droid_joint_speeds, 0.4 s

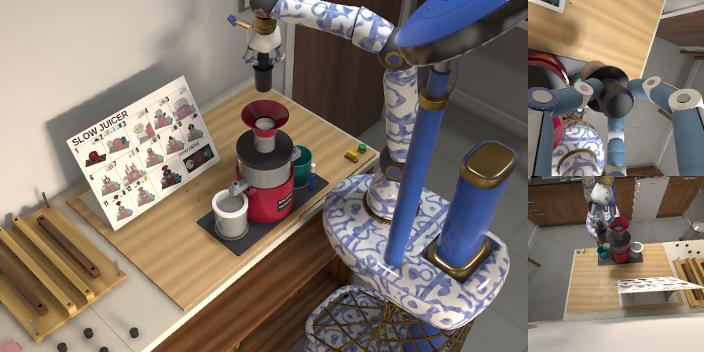R joints -17 4 9 82 -24 85 127, 481 91 453, 31 -29 -91, -22 -95 23, 28, tips 0 -23 146, 18 10 146, -19 11 146. Torso joints 588. Base. Camera -509 1088 1433, 49 -50 -72, -71 -71 0

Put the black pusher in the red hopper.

[-0.35, 0.00, 0.24, -0.31, -0.13, 0.62, 0.62, 0.91, 0.000, 0.000, 0.000, 0.000, 0.000, 0.000, 0.000, 0.000, 0.000, 0.000, 0.000, 0.000, 0.000]
